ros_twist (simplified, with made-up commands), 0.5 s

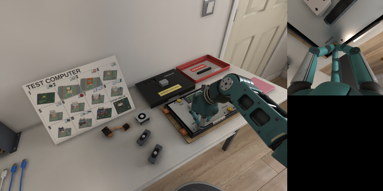R 282 152 51, 0 0 -100, -40 -92 0, 4, tips 0 -11 152, 8 5 152, -9 5 152. Base. Camera -113 183 559, 65 36 -67, 37 -92 -13

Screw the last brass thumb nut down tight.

twist: {linear: {x: 0.001, y: 0.000, z: 0.023}, angular: {x: 0.00, y: 0.00, z: -0.52}}
gripper: {position: 0.008}
thumb: {thumb_x: 0.000, thumb_y: 0.000, thumb_z: 0.000}
index: {index_x: 0.002, index_y: 0.002, index_z: 0.000}
middle: {middle_x: 0.000, middle_y: 0.000, middle_z: 0.000}
cmd_vel: {linear: {x: 0.000, y: 0.000}, angular: {z: 0.000}}
